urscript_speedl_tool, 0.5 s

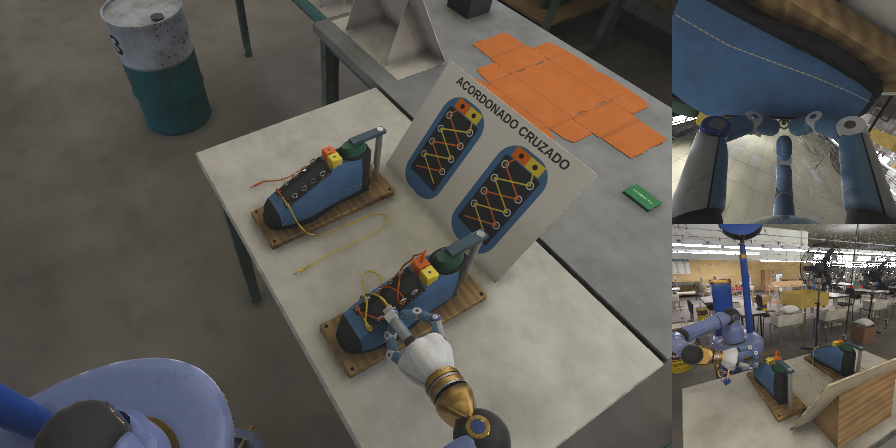R 107 737 362, -36 32 88, -93 -2 -37, 13, tips 0 -14 132, 12 7 133, -13 8 132. Base. Camera 856, 0 79 61, 100 0 0

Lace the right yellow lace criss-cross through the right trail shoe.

speedl(in_tool([-0.002, 0.001, 0.017, 0.01, 0.00, 0.02]), a=5)
rq_move(239)
set_thumb([0.000, 0.006, 0.000])
set_index([-0.005, -0.004, -0.001])
set_middle([0.004, -0.002, 0.000])
set_base([0.000, 0.000, 0.000])
